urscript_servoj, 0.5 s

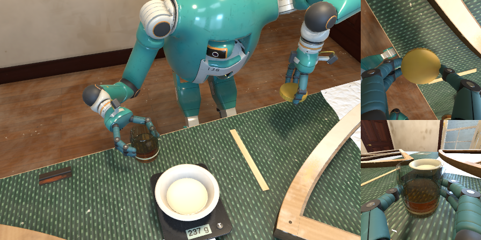R joints 18 21 50 124 -92 72 -134, 455 -380 76, 85 50 -18, 51 -86 0, 71, tips 0 -45 145, 12 43 147, -12 43 147. L joints 145 63 -96 113 -64 80 53, 443 94 150, -1 0 -100, 92 -38 -1, 70, tips 0 44 145, 12 -43 147, -12 -43 147. Torso joints 348. Camera 1010 -420 713, -68 19 -71, 27 96 -1
servoj([0.3098, 0.3715, 0.8807, 2.1728, -1.5979, 1.2483, -2.3450]) # right
rq_move(111) # right
set_thumb([0.000, -0.045, 0.145]) # right
set_index([0.012, 0.043, 0.147]) # right
set_middle([-0.012, 0.043, 0.147]) # right
servoj([2.5221, 1.0935, -1.6783, 1.9680, -1.1185, 1.3972, 0.9201]) # left
rq_move(113) # left
set_thumb([0.000, 0.044, 0.145]) # left
set_index([0.012, -0.043, 0.147]) # left
set_middle([-0.012, -0.043, 0.147]) # left
set_torso([0.348])

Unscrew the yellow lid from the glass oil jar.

servoj([0.3320, 0.4420, 0.9778, 1.9800, -1.5827, 1.2195, -2.4235]) # right
rq_move(140) # right
set_thumb([0.000, -0.010, 0.137]) # right
set_index([0.012, 0.013, 0.141]) # right
set_middle([-0.012, 0.013, 0.141]) # right
servoj([2.3300, 1.0884, -1.7174, 2.0507, -1.3295, 1.2693, 0.5177]) # left
rq_move(142) # left
set_thumb([0.000, 0.009, 0.137]) # left
set_index([0.012, -0.014, 0.141]) # left
set_middle([-0.012, -0.014, 0.141]) # left
